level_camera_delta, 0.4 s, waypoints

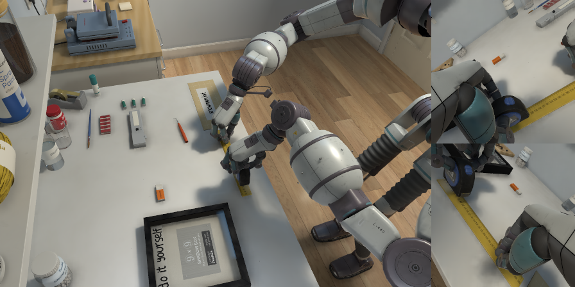R 42 883 869, 1 100 0, -73 1 -68, 0, tips 21 49 153, 30 64 155, 6 63 154. L 89 837 678, 0 100 1, 97 0 26, 14, tips 25 -34 133, 26 -80 136, 8 -56 78. Camera 906, 0 73 69, 100 -1 0

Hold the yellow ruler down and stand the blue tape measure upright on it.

R501503500500501500500t504523491i499485494m500494497 L501503500499500500486t501489495i503514493m500500500
